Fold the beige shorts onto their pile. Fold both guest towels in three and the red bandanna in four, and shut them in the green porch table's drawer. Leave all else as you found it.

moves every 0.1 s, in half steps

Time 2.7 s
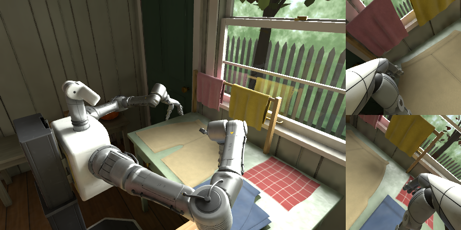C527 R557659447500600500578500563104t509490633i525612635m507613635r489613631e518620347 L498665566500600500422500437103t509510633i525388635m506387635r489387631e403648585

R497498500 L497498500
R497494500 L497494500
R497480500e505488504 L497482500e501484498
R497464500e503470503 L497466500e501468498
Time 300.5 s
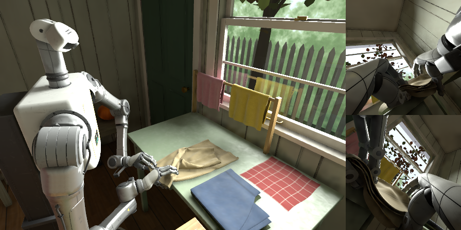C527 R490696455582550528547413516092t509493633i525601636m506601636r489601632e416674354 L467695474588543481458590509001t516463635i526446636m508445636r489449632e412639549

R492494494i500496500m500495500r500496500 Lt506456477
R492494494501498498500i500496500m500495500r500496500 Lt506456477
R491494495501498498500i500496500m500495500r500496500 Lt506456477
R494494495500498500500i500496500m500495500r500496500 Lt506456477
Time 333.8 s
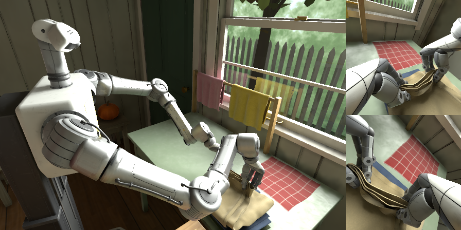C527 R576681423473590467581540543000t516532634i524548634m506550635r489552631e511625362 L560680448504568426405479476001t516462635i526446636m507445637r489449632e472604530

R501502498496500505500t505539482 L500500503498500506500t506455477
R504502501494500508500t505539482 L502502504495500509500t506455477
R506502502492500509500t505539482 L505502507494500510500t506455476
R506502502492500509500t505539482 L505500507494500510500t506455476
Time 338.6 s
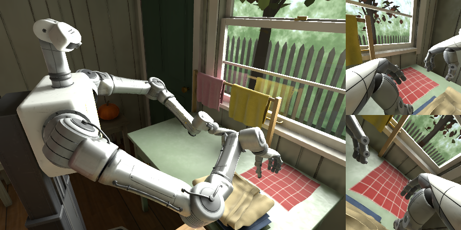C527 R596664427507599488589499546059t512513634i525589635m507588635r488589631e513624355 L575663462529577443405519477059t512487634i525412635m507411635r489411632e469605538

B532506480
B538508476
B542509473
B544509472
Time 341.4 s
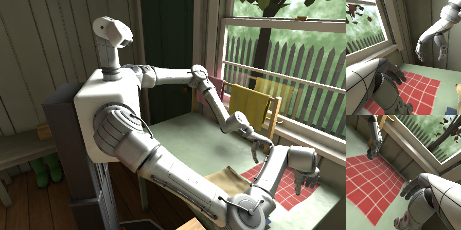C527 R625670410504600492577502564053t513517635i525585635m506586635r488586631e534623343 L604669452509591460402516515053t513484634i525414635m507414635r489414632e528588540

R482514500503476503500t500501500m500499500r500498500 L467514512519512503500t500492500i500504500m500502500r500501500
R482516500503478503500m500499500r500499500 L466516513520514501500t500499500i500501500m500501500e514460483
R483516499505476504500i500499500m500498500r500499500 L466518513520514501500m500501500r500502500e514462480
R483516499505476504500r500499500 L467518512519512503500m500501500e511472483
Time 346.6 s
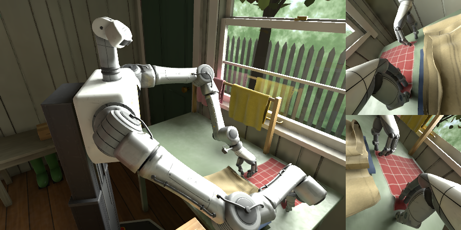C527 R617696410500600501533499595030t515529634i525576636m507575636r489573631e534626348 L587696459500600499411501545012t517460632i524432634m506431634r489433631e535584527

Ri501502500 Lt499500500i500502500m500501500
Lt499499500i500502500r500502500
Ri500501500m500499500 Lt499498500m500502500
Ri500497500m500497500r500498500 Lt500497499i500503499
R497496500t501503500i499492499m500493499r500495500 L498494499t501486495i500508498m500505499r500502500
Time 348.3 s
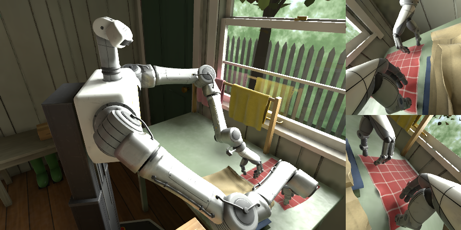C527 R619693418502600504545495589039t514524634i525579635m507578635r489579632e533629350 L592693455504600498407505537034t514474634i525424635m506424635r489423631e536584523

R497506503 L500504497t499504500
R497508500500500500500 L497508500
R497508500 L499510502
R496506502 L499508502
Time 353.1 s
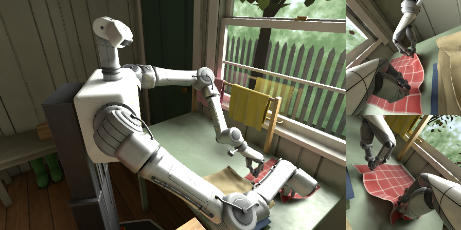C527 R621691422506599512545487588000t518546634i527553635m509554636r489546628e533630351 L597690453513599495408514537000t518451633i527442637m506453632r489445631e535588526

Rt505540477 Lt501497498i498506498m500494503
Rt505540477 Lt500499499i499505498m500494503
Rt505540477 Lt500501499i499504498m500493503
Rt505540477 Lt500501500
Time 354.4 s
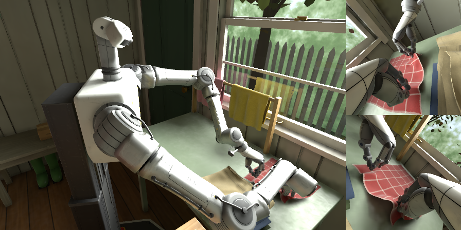C527 R621691422506599512545487588000t518546634i527553635m509554636r489546628e533630351 L597691453512599495408512536000t518456633i526442636m505443635r489442631e535587524

Rt505540477 L497498497500498503500t499506501i499495500m501495500r500495500
Rt505540477 L494500498502498504500t499506501i499494500m501494500r500494500
Rt505540477 L496502499502498504500t500503500i499497499m501497500r500497500e509488476
Rt505540477 L497502497502496504500t499505500i500495500m501495500r500495500e508492478
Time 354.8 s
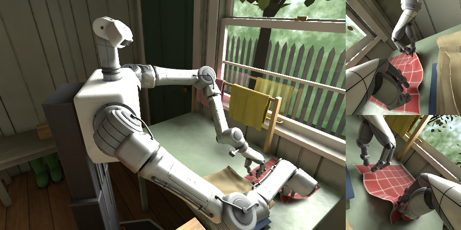C527 R621691422506599512545487588000t518546634i527553635m509554636r489546628e533630351 L596691453509600496407510535013t516464634i525435636m506435636r489435631e536585522

Rt505540477 L497500497t500502500i500498500m500498500r500498500
Rt505540477 L496500499502496504500t499504500i500496500m500495500r500495500
R496496502t505540477 L496500499m500497500r500497500
Rt505540477 L495502496500498503500t499505501i499495500m501494500r500494500
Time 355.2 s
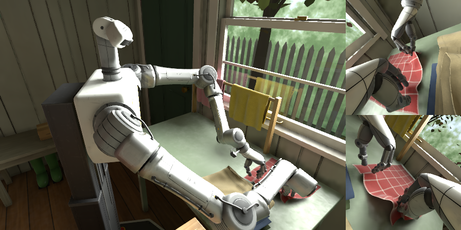C527 R621691422506599512545487588000t518546634i527553635m509554636r489546628e533630351 L596692452506600497406507532022t515469634i525430636m506430636r489430631e537584520

Rt505540477 L495502496502498504500t500502501i499498500m501498500r500498500
Rt505540477 L497502497503496503500t499504500i500496500m500496500r500496500
Rt505540477 L498500499502496501500t500501500i500499500m500499500r500499500
R497498500t505540477 L497502500500498503500t499504500i500496500m500496500r500495500
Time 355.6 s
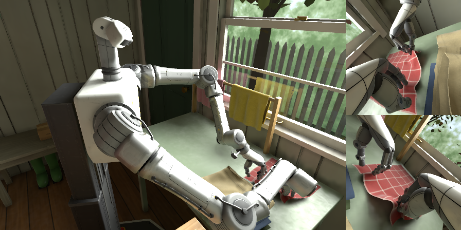C527 R621691422506599512545487588000t518546634i527553635m509554636r489546628e533630351 L596693451504600499405504530030t515473634i525426636m507426636r489426631e538583517

Rt505540477 L497504500502498504500t499506500i500493500m500493500r500493500
Rt505540477 L497506500t499507500i500493500m500493500r500493500
Rt505540477 L497508500
Rt505540477 L497510500
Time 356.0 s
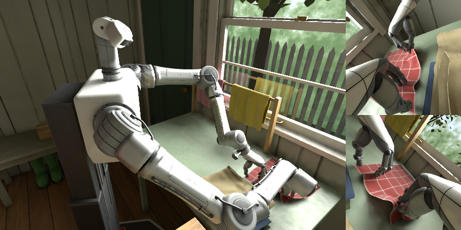C527 R621691422506599512545487588000t518546634i527553635m509554636r489546628e533630351 L595694451502600499404502529044t514479634i525419636m507419636r489418631e538583516

Rt505540477 L499510502
Rt505540477 L499508502
Rt505540477 L497506500t500498500i500502500m500502500r500502500
Rt505540477 L497504500
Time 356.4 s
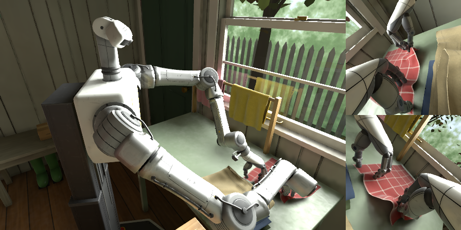C527 R621691422506599512545487588000t518546634i527553635m509554636r489546628e533630351 L596696451502600500404502529044t514480634i525419636m507419636r489418631e538585516

Rt505540477 Lt501495500i500504500m500503500r500502500
Rt505540477 L500504500t501492499i500505499m500502499r500505500
Rt505540477 Lt502480496i499510498m500505499r500507500
Rt505540477 Lt503467491i499516496m500509498
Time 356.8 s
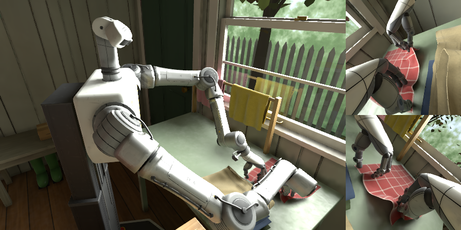C527 R621691422506599512545487588000t518546634i527553635m509554636r489546628e533630351 L595696451502600500404502529032t515473634i524426635m507423635r489424631e538585515

Rt505539477 L500502500498500496500t504463486i498520494m500512497r500504500
Rt505539477 Lt502477490m500510497r500505500
Rt505540477 Lt499494499i500506499m500506499r500506500
Rt505540477 Lt496522508i502492503m500496503r500501500
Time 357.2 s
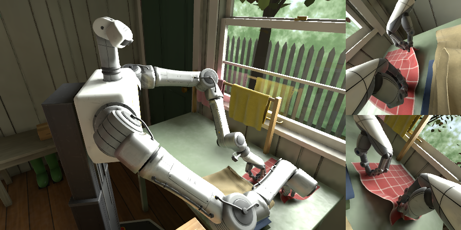C527 R621691422506599512545487588000t518546634i527553635m509554636r489546628e533630351 L596697451503600499404503529000t520447626i524438632m507436632r489431631e538587516

Rt505539477 L499498502t496516507i501495502m500495503r500502500
Rt505539477 L500498500t497515505i501495502m500498502r499500500
Rt505539477 Lt499504502i500499501r500503500
Rt505540477 Lt499501501i500499500m500499500r500503500
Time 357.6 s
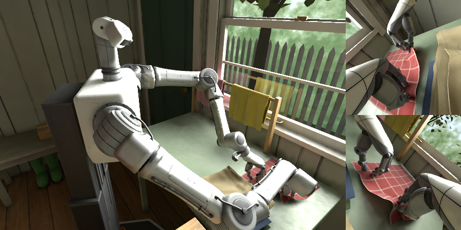C527 R621691422506599512545487588000t518546634i527553635m509554636r489546628e533630351 L596696451504600499404504529014t517462633i525432635m507432635r488432631e538586516

Rt505540477 Lt501490497i499505498m500502499r500503500
Rt505539477 L499502502t500502501i500501500m500502500r500502500
Rt505539477 Lt500501502i500501501m500504501r500504500
Rt505539477 Li500500502m500503501
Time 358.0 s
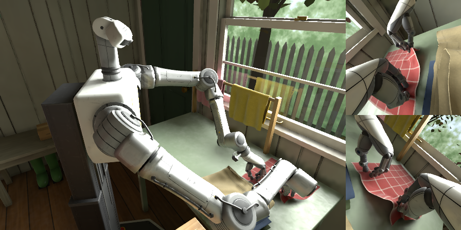C527 R621691422506599512545487588000t518546634i527553635m509554636r489546628e533630351 L596696451503600499404504529008t517459633i525434635m507434635r488436631e538586516

Rt505540477 Lt500501501i500503500m500505500r500505500
Rt505540477 L497502500500500497500t500499501i500505500m500505500r500505500
Rt505539477 Lt500498501i500505500m500505500r500505500
Rt505539477 Li500505500m500505500r500506500
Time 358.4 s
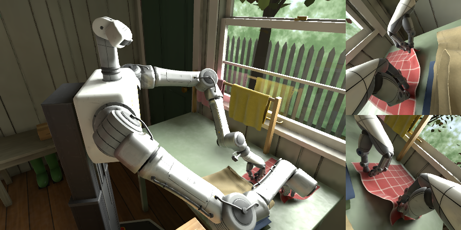C527 R621691422506599512545487588000t518546634i527553635m509554636r489546628e533630351 L596696451505600499405505529002t517457634i525439636m507440635r488443632e538587516

Rt505539477 L499504502t501496500i500506500m500505500r500506500
Rt505539477 Lt501495500i500506500m500505500
Rt505539477 Lt501495500i500506500m500506500
Rt505539477 Lt501493498i499505498m500502499
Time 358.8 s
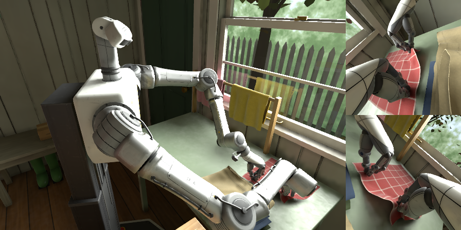C527 R621691422506599512545487588000t518546634i527553635m509554636r489546628e533630351 L596696451505600499405505529000t518455635i525444636m507446636r488448632e538587516

Rt505539477 Lt503477491i497514494m499507496
Rt505539477 Lt505462481i495521490m499512493
Rt505539477 Lt506456475i494524488m499513493
Rt505539477 Lt506457476
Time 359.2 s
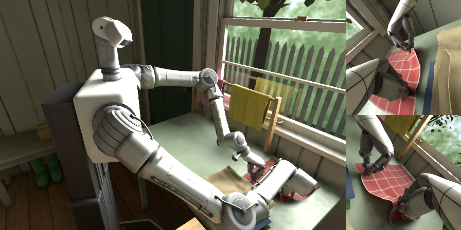C527 R621691422506599512545487588000t518546634i527553635m509554636r489546628e533630351 L596696451505600499405505529000t518452635i525446636m508448635r488448632e538587516

Rt505539477 Lt506458476
Rt505539477 Lt505461477
Rt505539477 Lt505462477
Rt505539477 L497498500t504466480i494523489m500501499r500499500
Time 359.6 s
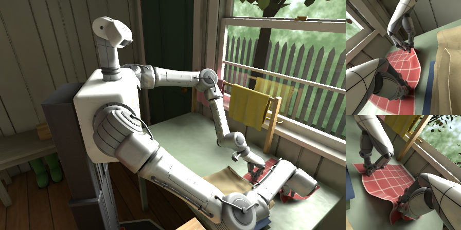C527 R621691422506599512545487588000t518546634i527553635m509554636r489546628e533630351 L596696451505600499405505529000t519449634i526444636m505457630r488449631e538587517

R497494500t505539477 L497492500t502482491i496513495m500495502r500496500
R497492500t505539477 L496482502t500499499i498505498m501490505r500495500e505480491
R497490500t505539477 L496474502t498510501i500496500m501485505r500495500e504474495
R494490501t505539477 L495472503t499506501i500498500m501490504
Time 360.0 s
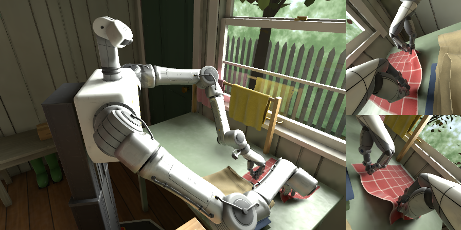C527 R621690422506599512545487588000t518546634i527553635m509554636r489546628e533629351 L596692451505600499405505529000t518453634i525441637m506448633r488443631e538583517

R496488502t505539477 L496472505t499508501i499498499m501489503r500495500
R497482503503500500500t505539477 L495472509496496502500t499503500i499501498m501496501r500498500
R496472505504502498500t505539477 L493474515487490503500t499505500i500498499m500495500r500495500
R496466505505504497500t505539477 L488478521482486503500t500502500i500498500m500498500r500498500
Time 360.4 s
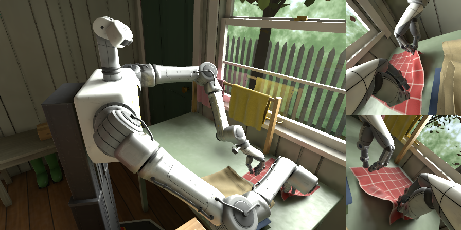C527 R621686423507599513546485588000t518546634i527553635m509554636r489546628e533629349 L595688453504600495404505526002t517459634i525440635m507440635r488440631e537580521

R496460507505506497500t505539477 L485478527480486502500t499505500i500495500m500495500r500495500
R498454509505506497500t505539477 L483478530479486503500t500503500i500497500m500497500r500498500
R497450510505504497500t505539477 L482476531477484502500t499505500i500495500m500494500r500495500
R498446509505504497500t505539477 L480478533477484502500t500502500i500498500m500498500r500498500e470516561
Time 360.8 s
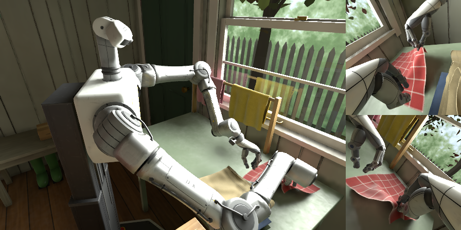C527 R621676425510598517549480585000t518546634i527553635m509554636r489546628e532628346 L592682459504597478401507512014t516464634i525434635m506434635r488434631e531582535

R497444510505504497500t505539477e508484491 L479480535479484503500t499505500i500496500m500496500r500495500e469512555
R497444510505504497500t505539477 L479480535479486503500t500503500i500498500m500498500r500498500e466516553
R498442512505506497500t505539477 L480478533480486502500t499505500i500495500m500495500r500495500
R497442510504506498500t505539477 L479482535480484502500t500502500i500498500m500498500r500498500
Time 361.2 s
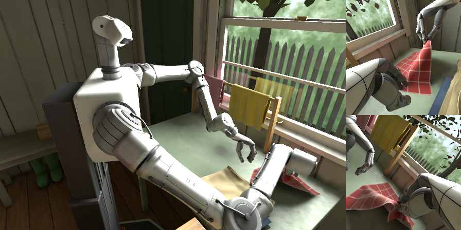C527 R621663427513597520551476582000t518546634i527553635m509554636r489546628e532625343 L588678466505593464400506500022t515469634i525430635m507430635r488430631e524584547

R497442510504504498500t505539477 L479482532479484503500t499504500i500495500m500495500r500495500
R497442510505504497500t505539477 L481482529479486503500t500502500i500498500m500498500r500498500
R497442510505504497500t505539477 L483482527479486503500t499505500i500495500m500495500r500495500
R497444510505504497500t505539477 L485484524479486503500t500502500i500498500m500498500r500498500
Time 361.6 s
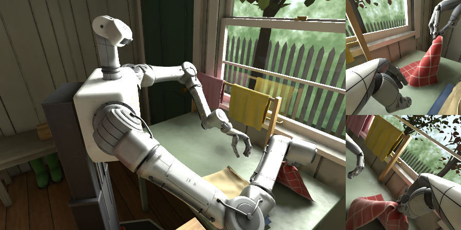C527 R621651429516596523553472580000t518546634i527553635m509554636r489546628e533623342 L584674472508587451401502488031t515473634i525426635m507426635r488425631e515588558

R497446510505504497500t505539477 L486486520479484501500t499505500i500495500m500495500r500495500
R495450509505506497500t505539477 L490488512480486499500t500502500i500498500m500498500r500498500
R494454508505506497500t505540477 L492492506484488497500t499505500i500496500m500496500r500496500e476530516
R492456506505504497500t505540477 L496494499485488496500t500502500i500498500m500498500r500498500e478538510
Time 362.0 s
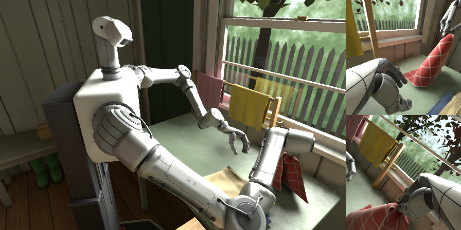C527 R620641432519595526556468577000t518546634i527553635m509554636r489546628e534622341 L583671474514580441403501478039t514477634i525422635m507422635r488421631e507594564

R495454506505504497500t505539477 L498494499484488494500t499504500i500497500m500497500r500497500e470552511
R494452508504506495500t505539477 L498494499485490493500t500502500e464562509
R492454509503506497500t505540477 L496496499485490493500t500503500i500497500m500497500r500498500e462568505
R492454509504506498500t505540477 L497494497485488493500r500498500
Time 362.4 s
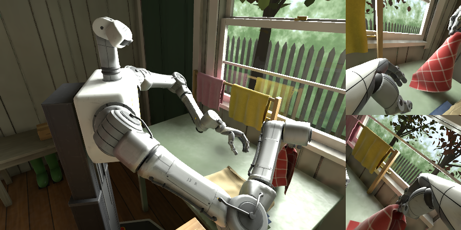C527 R619632433522594527557465574000t518546634i527553635m509554636r489546628e535620341 L583670473521573435404502471044t514479634i525419635m507419635r488419631e500606566

R492452509505504497500t505539477 L497494497485488493500t500502500i500498500m500498500r500498500e466560497
R494454508504504495500t505539477 L498496496484490494500t500502500i500498500m500498500r500497500e463566495
R491454508504506495500t505539477 L498496496484490494500t500502500i500498500e461568491
R491456508504506498500t505540477 L497496497485488493500t500503500i500498500m500498500r500498500e459570487
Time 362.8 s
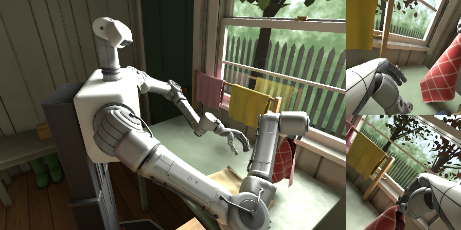C527 R618621436526592530559460570000t518546634i527553635m509554636r489546628e536619342 L584669473531563429408502462049t513482634i525416635m507416635r488415631e492618566

R492458509504504498500t505539477 L497496497485488493500i500498500e459572481
R494460508504504495500t505539477 L498498496485488493500t500502500i500498500m500498500r500498500
R494462508504506495500t505539477 L498496496485488493500e464562475
R493466505505506497500t505539478 L498498496485488493500t500502500i500498500m500498500r501498500e458566470
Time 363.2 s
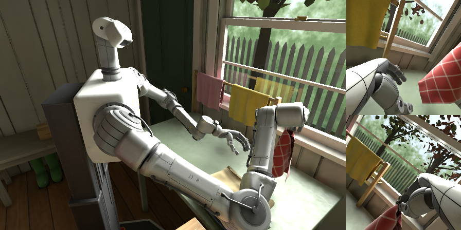C527 R617613438529590531561457567000t518548633i527554636m508549634r489546628e537618344 L584668472540554425411502454054t513484634i525414635m507414635r488413631e483631562

R493470505505506497500t505538478i491475487 L497498497485488493500e455570463
R493472505504504495500t505538478 L497498497485488493500t500503500i500498500m500498500r500498500e457566461
R493476505504504495500t505537478 L497498497485488493500i500498500m500498500r500498500
R496482502503504497500t505537478 L497500497488490495500
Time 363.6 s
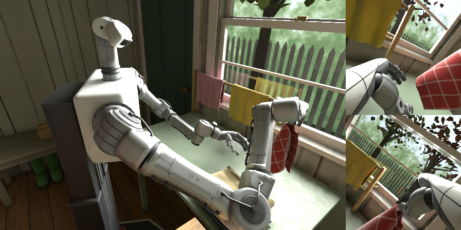C527 R617608439533588533562453563000t518548633i527555636m507549633r489546628e538618345 L584667472548544424416500446059t512487634i525412635m507412635r489411631e474644555

Rt505538478
Rt505538478
Rt505538478
Rt505538478
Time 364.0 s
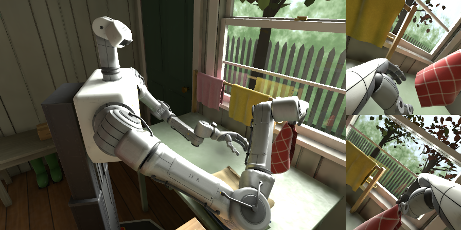C527 R617607439533588533562453563000t518548633i527555636m507548633r489546628e538618345 L584667472549543424416500445059t512487634i525411635m507411635r489411631e473646554

Rt505538478
Rt505538478
Rt505538478 L498496496
Rt505538478
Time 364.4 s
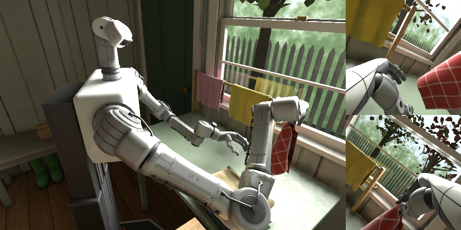C527 R617607439533588533562453563000t518548634i527555636m507548633r489546628e538618345 L584667472549542424416500445059t512487634i525411635m507411635r489411631e473646554

Rt505538478
Rt505538478
Rt505538478
Rt505538478
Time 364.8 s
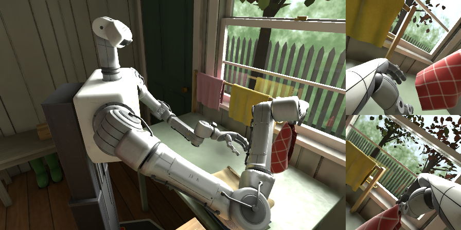C527 R617607439533588533562453563000t518548634i527555636m507548633r489546628e538618345 L584667471549542424416500445059t512487634i525411635m507411635r489411631e473646554

Rt505538478
Rt505538478
Rt505538478
Rt505538478
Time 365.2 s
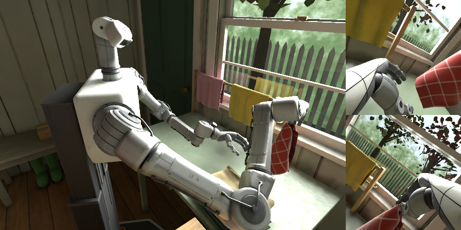C527 R617607439533588533562453563000t518548634i527555636m507548633r489546628e538618345 L584667471549542424416500445059t512487634i525411635m507411635r489411631e473646554

Rt505538478
Rt505538478
Rt505538478
Rt505538478
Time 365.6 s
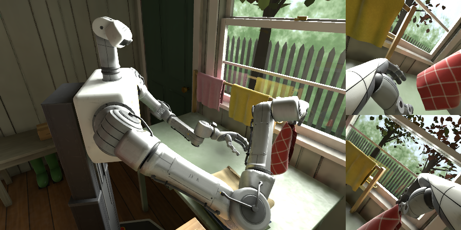C527 R617607439533588533562453563000t518548634i527556636m507548633r489546628e538618345 L584667471549542424416500445059t512487634i525411635m507411635r489411631e473646554

Rt505538478
Rt505538478
Rt505538478
Rt505538478
